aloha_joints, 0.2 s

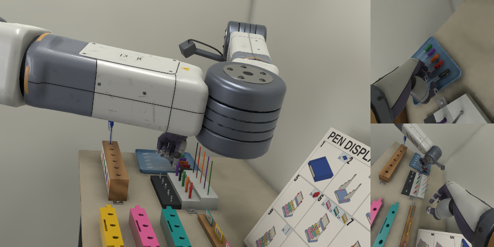R joints 84 36 -75 95 87 -65 0, 577 -56 1003, 0 0 -100, 52 86 0, 3, tips 15 34 124, 16 60 125, 6 44 74, -10 40 66, -21 39 60. L joints 66 25 -74 59 39 -94 100, 669 279 790, -11 -7 -99, -35 -93 10, 3, tips 18 -34 106, 18 -60 107, 6 -43 74, -10 -40 66, -21 -39 60. Torso joints 659. Camera 12 -866 1245, 50 84 -23, 87 -48 13
[1.159, 0.438, -1.295, 1.025, 0.686, -1.636, 1.748, 0.03, 0.018, -0.034, 0.106, 0.018, -0.060, 0.107, 0.006, -0.043, 0.074, -0.010, -0.040, 0.066, -0.021, -0.039, 0.060, 1.469, 0.629, -1.317, 1.667, 1.511, -1.128, -0.005, 0.03, 0.015, 0.034, 0.124, 0.016, 0.060, 0.125, 0.006, 0.044, 0.074, -0.010, 0.040, 0.066, -0.021, 0.039, 0.060, 0.659]

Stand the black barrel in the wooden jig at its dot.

[1.150, 0.430, -1.296, 1.011, 0.685, -1.623, 1.747, 0.04, 0.017, -0.034, 0.106, 0.018, -0.060, 0.108, 0.006, -0.043, 0.074, -0.010, -0.040, 0.066, -0.021, -0.039, 0.060, 1.469, 0.626, -1.317, 1.662, 1.512, -1.128, -0.007, 0.03, 0.015, 0.034, 0.124, 0.015, 0.060, 0.125, 0.006, 0.043, 0.074, -0.010, 0.040, 0.066, -0.021, 0.039, 0.060, 0.659]
